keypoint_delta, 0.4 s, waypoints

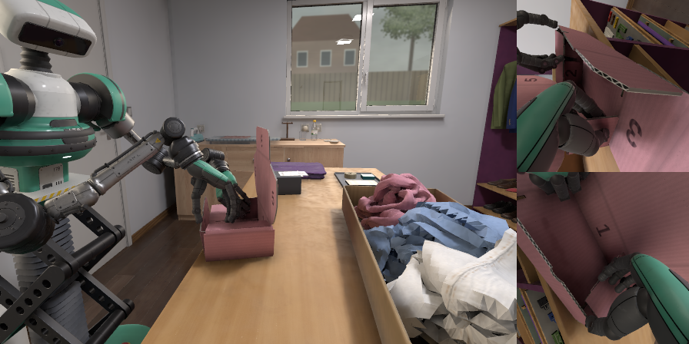R -110 245 626, 0 93 -37, 92 15 36, 57, tips 16 15 124, 23 84 125, 2 90 125, -13 81 122, -27 82 110. L -57 308 823, 63 77 -7, 11 0 99, 0, tips 10 -40 122, 16 -53 125, 4 -52 124, -13 -50 121, -27 -50 109. Base. Camera 1131, 0 21 98, 100 1 0

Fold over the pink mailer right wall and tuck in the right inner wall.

R531490476434481503466526557t500484500i498514499m502517500r500516500l500513497 L503515500495503502495503502t510474488i503516493m501507497r501503499l500500500
